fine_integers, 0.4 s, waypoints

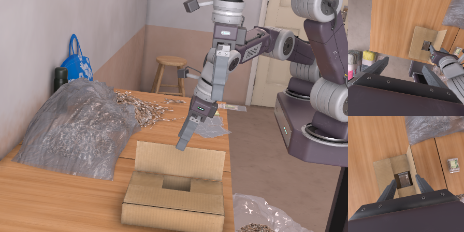R 457 214 198, 31 -7 -95, -1 -100 7, 62. L 389 402 413, 0 0 -100, 0 -100 0, 110. Camera 427 1375 685, 5 -94 -34, -99 -9 10
45698,21437,19765,30325,37,4843,6238,38915,40155,41348,31396,-1,-30,11000

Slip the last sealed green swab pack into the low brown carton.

47627,12737,19035,30601,-220,2241,8038,38913,40129,41367,31412,0,-16,11000
